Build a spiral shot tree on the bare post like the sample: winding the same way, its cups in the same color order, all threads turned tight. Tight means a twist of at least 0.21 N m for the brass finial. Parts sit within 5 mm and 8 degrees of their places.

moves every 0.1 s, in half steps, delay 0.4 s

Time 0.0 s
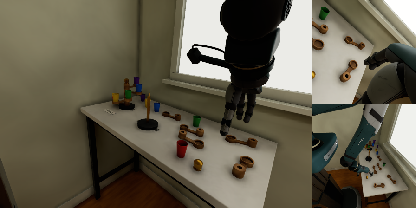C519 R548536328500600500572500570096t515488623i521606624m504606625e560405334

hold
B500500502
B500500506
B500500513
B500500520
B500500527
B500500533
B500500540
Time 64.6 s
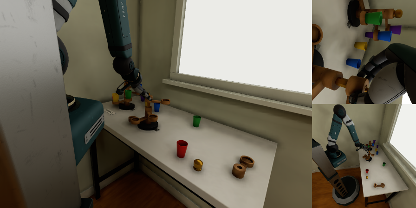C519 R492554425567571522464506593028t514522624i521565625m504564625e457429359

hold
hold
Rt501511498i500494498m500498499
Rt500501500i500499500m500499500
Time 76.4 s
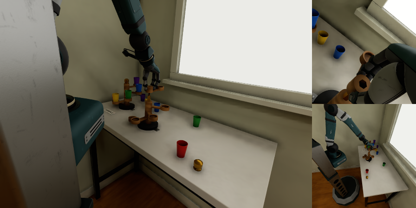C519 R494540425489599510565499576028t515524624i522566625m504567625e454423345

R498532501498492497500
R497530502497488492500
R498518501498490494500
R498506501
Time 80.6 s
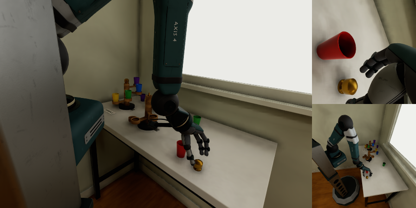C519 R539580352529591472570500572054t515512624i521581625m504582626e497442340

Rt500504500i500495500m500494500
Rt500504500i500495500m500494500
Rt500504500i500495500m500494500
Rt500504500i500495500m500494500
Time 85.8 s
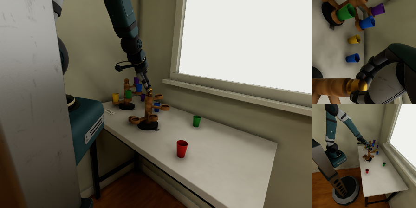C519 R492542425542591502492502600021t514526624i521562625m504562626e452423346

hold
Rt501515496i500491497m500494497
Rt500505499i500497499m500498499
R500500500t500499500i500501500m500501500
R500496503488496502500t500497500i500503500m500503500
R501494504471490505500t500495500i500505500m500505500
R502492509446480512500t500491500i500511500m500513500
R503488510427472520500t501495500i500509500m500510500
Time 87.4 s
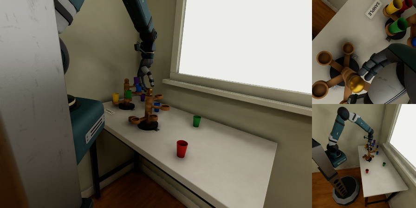C519 R493539426544580459442560555040t515519624i521574625m504575626e459432364

R503508488500394500500
R506504488498396501500
R508502491498406501500
R508500494500418500500
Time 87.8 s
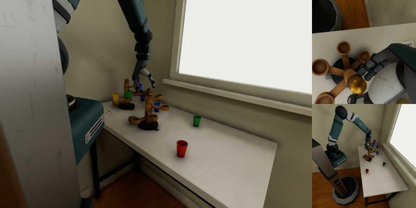C519 R492541424560580501420560499040t515519624i521574625m504575626e457430362

R505500496500448500500
hold
R500500500500496500500
hold
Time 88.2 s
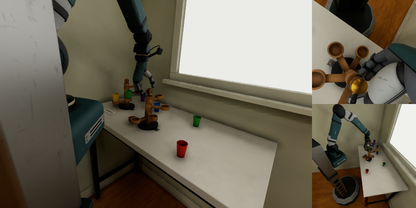C519 R493542424545580540440560446040t515519624i521574625m504575626e456428358

R500500500
Rt500504500i500497500m500495499
Rt500505500i500495500m500494499
Rt500505500m500494500
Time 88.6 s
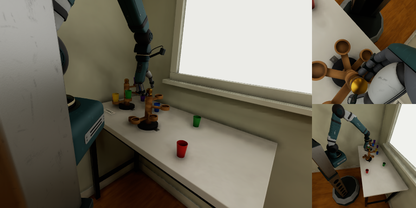C519 R493542424538580547450560438040t515519624i521574625m504575626e456427357

Rt500504500i500495500m500495500
Rt500504500i500495500m500496500
Rt500503499i500498499m500499499
R501500502t501513497i499493498m500496498
Rt501518495i499490497m501494498
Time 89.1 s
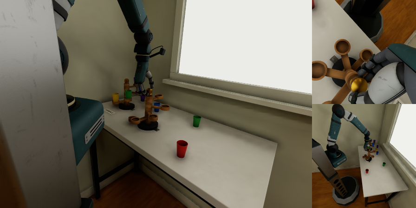C519 R493542424538580547450560438031t515524624i521570625m504569625e456427357

R500500500500504500500
R497500502500540500500
R493502508500588500500t501517495i499490497m500493497
R493502513502614499500t503520494i499489497m500492497
R494502515502622499500t503522493i499487496m500491497
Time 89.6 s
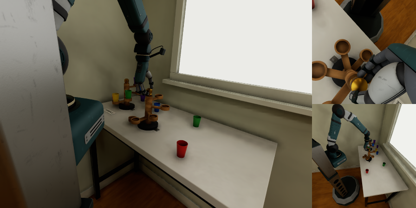C519 R493542424538580547450560438027t515526624i521567625m504568625e456427357

R497502515502622499500t503524492m501491497
R501502514502622499500
R504502515502622499500t503524492
R508502514502624499500
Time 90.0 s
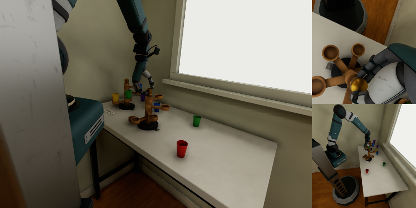C519 R492542424556580521425560471026t514526624i521566625m504568625e456429360

R510502510502622499500
R512502508500622500500
R512502506500622500500
R514502502500622500500
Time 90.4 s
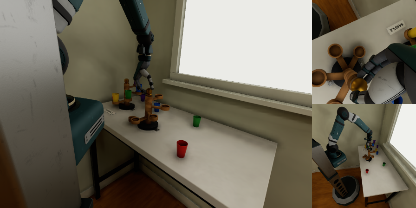C519 R492542425552580470431560540026t515526624i521566625m504568625e459432365

R514502499500622500500
R513502497500624500500
R512502493500624500500
R510502490500622500500
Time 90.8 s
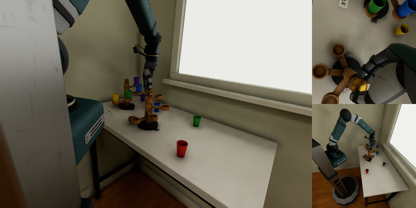C519 R493542426509580440488560579026t514526624i521566625m504568625e463435368

R507502489500622500500
R504502486498622501500
R502502486498622501500t506524492
R497502487498622501500
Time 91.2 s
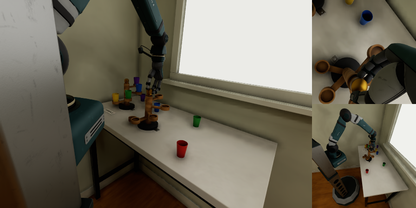C519 R494542426459580456555560559026t514526624i521566625m504568625e466434365

R494502487498622501500
R491502489498622501500
R488502492498622501500
R485502494500622500500
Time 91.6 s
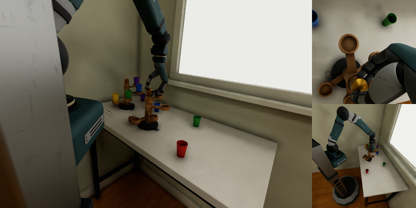C519 R495542425440580505580560495026t514526624i521566625m504568625e465431360

R485502497500622500500
R486502501500618500500
R490502503500582500500
R497502502500536500500
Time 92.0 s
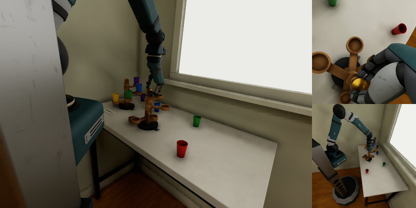C519 R495542424466580550545560434026t515527624i521566625m504568625e461428355

hold
hold
R503502500500488500500t503520494i499488497m500492497
R504500499502472499500t501508498i500495499m500497499
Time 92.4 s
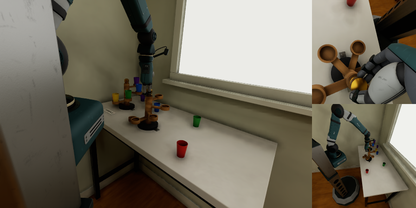C519 R493542423510580559486560421026t516527624i521567625m504568625e457427355

R510500500502436499500t500499500i500501500m500501500
R514498502503400500500t499497500i500503500m500504500
R517498505502384499500t499496500i500504500m500505500
R515500509502380499500i500503500
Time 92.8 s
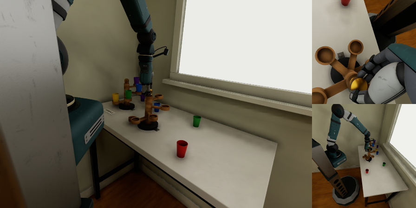C519 R493542423511581558485559421025t516527624i521566625m504568625e458427355

R510500513500380500500t500497500
R508500514500380500500
R505500516502380499500t500499500i500501500m501500500
R501500517502378499500
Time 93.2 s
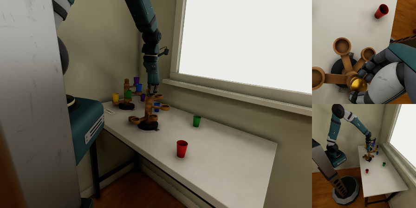C519 R495542424474580554534560427031t516524624i521570625m504571625e460427355

R498500517502378499500
R494500515500380500500
R490500513500380500500
R487500513500380500500
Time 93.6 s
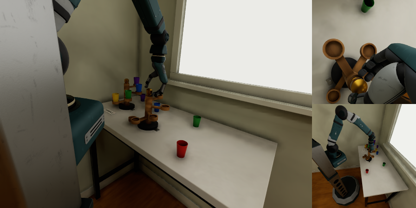C519 R495542425442580515577560480036t515521624i521571625m504572625e464430359

R486500508500380500500
R484500505500378500500
R483500501500378500500
R483500498500380500500
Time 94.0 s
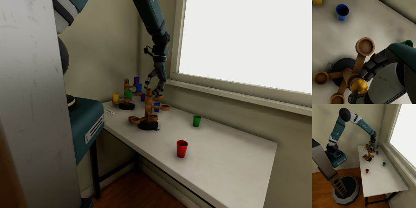C519 R494542426451580465565560547036t515521624i521572625m504572625e466434364

R485500494500382500500
R487500490500380500500
R488498489500380500500
R492498486500380500500
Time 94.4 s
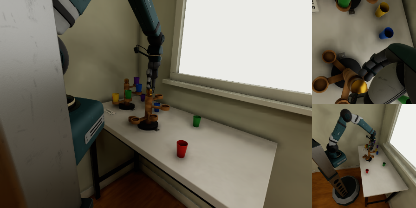C519 R493542427497580440504560580036t515521624i521572625m504572625e464435368

R495500484498380501500
R498500484498380501500
R502500483498380501500
R505500483500380500500
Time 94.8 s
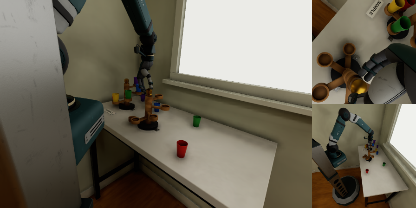C519 R492542426544580459442560555036t515521624i521572625m504572625e459433366

R509500485500380500500
R511502488500388500500
R506502495498428501500
R503500500
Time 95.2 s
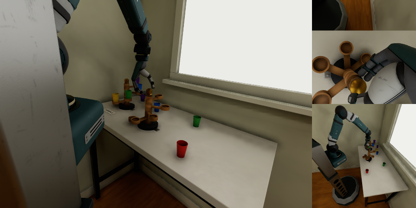C519 R492542424560580508421560489036t515521624i521572625m504572625e457430361

R501500502500496500500
hold
hold
Rt500504500i500496500m500496500
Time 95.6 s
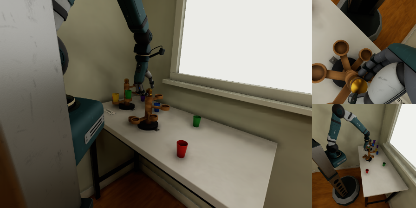C519 R493542423539580546449560439036t515521624i521572625m504572625e456427357

R500502503500508500500
R497502505500550500500t500504500i500496500m500496500
R492500509500594500500t500504500i500499500m500496500
R493500513500618500500i500498500m500499500
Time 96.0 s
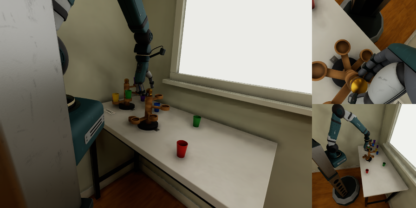C519 R493542423538580547450560438036t515521624i521572625m504572625e456427357

R495502517500622500500t501508498i500495499m500497499
R500502516500622500500t501509498
R502500516502622499500t501511498i500493499m500495499
R504500515502622499500t501512498
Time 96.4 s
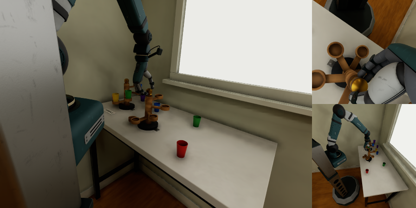C519 R493542424551580531432560459029t515524624i521568625m504569625e456428359

R507502512502624499500t501513497i499492498m500494498
R510502510500624500500t501515496i499491497m500493498
R513502507500622500500t502516496i499490497
R514500504502622499500t503518495m500493498
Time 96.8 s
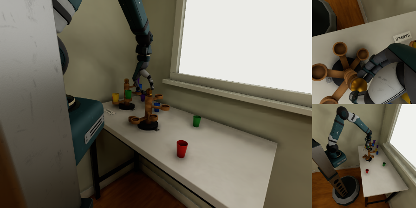C519 R492542425557580479425560527028t515525624i521568625m504569625e458432365

R514500502502622499500i499489497m500492498
R514502499500622500500t503520494
R513502494500622500500i499488497m501491497
R513502490500622500500t503521494
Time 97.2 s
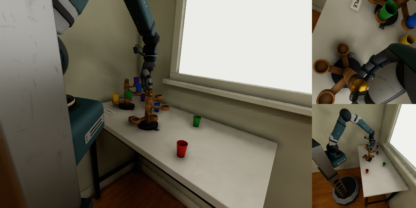C519 R493542426519580443474560575027t514525624i521566625m504568625e462435368

R508502488500622500500t503522493i499488496
R506502488498622501500
R503502485498622501500
R499502486498622501500t504523493i499487496m501491497
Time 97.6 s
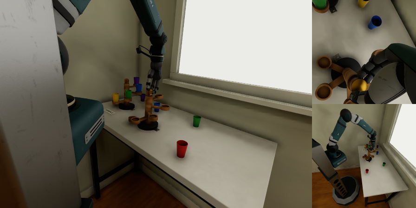C519 R494542426468580450543560568026t515526624i521566625m503568626e465435366

R496502485498622501500
R492502486498622501500
R488502489498622501500
R485502491500622500500
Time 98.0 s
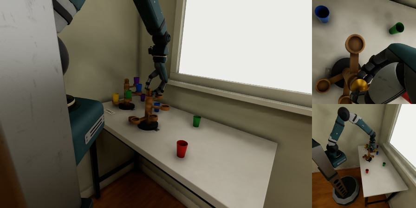C519 R495542425440580494580560509026t514526624i521566625m504568626e465432361

R485502494500622500500
R483502498498622501500t502519495i500488497m501492498
R484502502498614501500
R490502503500572500500m500492497
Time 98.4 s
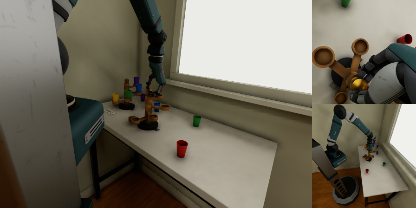C519 R495542424458580543556560443026t515526624i521566625m504568626e462428356

hold
R498502504500504500500i499489497
Rt502517495i499490497
Ri499491497
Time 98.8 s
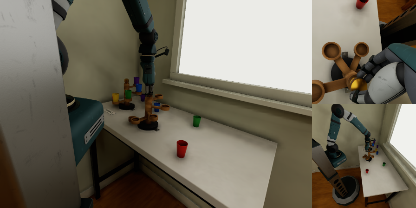C519 R494542423505580560493560420026t515526624i522566625m504568626e458427355

R500502503502496499500t502512497i499493498m500495498
R501500502502488499500t501504499i500498499m500498499
R503500500500472500500t500499500i500501500m500501500
R508500501500436500500t500497500i500503500m500504500
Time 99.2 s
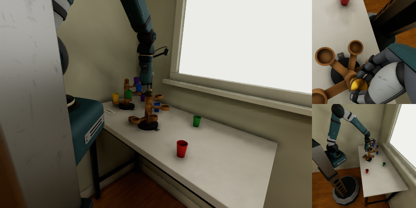C519 R494542423513580558482559422025t515526624i522565625m504568626e457427355

R512498503502402499500t499495500i500505500m500506500
R515498506502384499500t499495500i500506500m500504500
R513498510500380500500t500497500
R510500513500380500500t500499500i499502500m501500500
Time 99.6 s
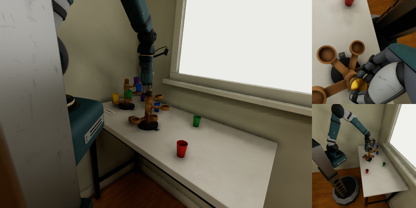C519 R494542423507580559490560420027t516525624i522566625m503568625e458427355

R508500514502380499500
R504500515502380499500
R502500516500380500500t500501500
R498500517500378500500
